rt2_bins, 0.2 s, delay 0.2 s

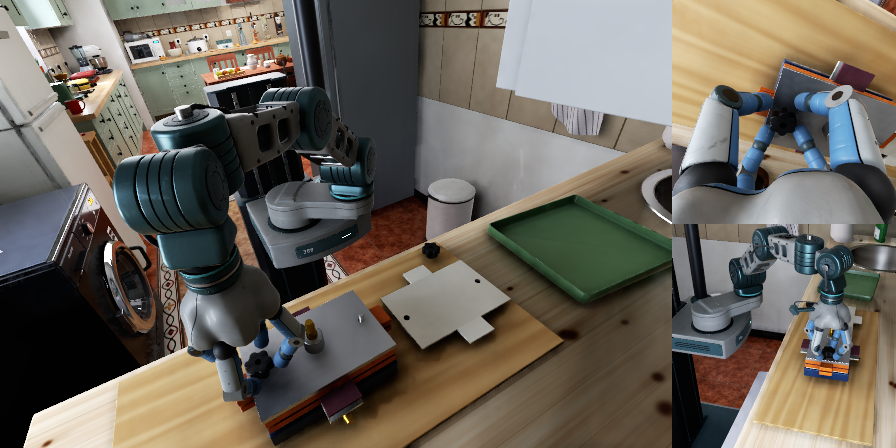R 511 -209 102, 0 1 -100, 43 90 1, 44, tips 0 -32 157, 31 0 157, 0 32 157, -32 0 158. Base. Camera 799 -184 484, -76 31 -58, 45 89 -11

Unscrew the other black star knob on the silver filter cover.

0 128 128 128 129 128 42 185 128 128 128 128 128 128 128 128 128 128 128 128 128 128 128
